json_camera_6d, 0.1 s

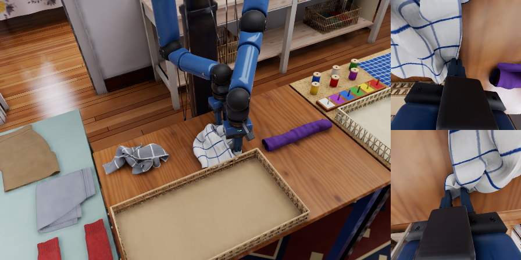R 110 -37 1257, 7 74 67, -90 34 -27, 23. L 156 64 1149, 8 73 68, 98 -17 8, 2. Base. Camera 872, -7 -71 -70
{"right": {"position": [0.110, -0.037, 1.257], "rotation": [0.425, 0.585, -0.691, -0.902, 0.337, -0.270], "gripper": 0.023}, "left": {"position": [0.156, 0.064, 1.149], "rotation": [-0.176, -0.659, 0.731, 0.982, -0.175, 0.078], "gripper": 0.002}, "base": [0.000, 0.000, 0.000]}

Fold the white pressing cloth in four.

{"right": {"position": [0.111, -0.035, 1.260], "rotation": [0.425, 0.585, -0.691, -0.902, 0.343, -0.264], "gripper": 0.018}, "left": {"position": [0.157, 0.066, 1.152], "rotation": [-0.175, -0.661, 0.730, 0.982, -0.175, 0.078], "gripper": 0.000}, "base": [0.000, 0.000, 0.000]}
